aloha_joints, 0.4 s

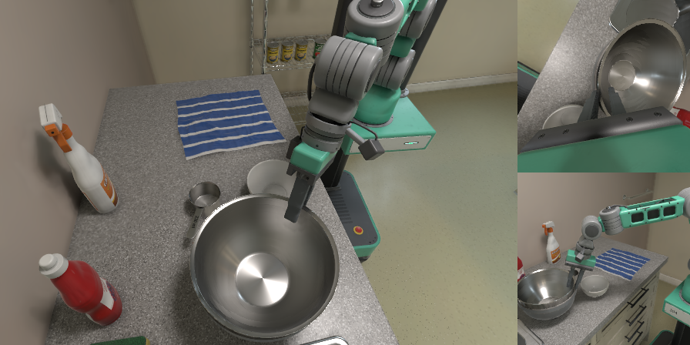R joints 39 11 15 82 0 53 -90, 512 -368 137, 26 -22 -94, 73 -59 34, 23. Torso joints 497. Camera 787 -479 571, -65 9 -75, 11 99 2
[0.680, 0.185, 0.256, 1.426, 0.008, 0.928, -1.576, 0.21, 0.497]

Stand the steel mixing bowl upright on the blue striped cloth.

[0.680, 0.185, 0.256, 1.426, 0.008, 0.928, -1.576, 0.00, 0.497]
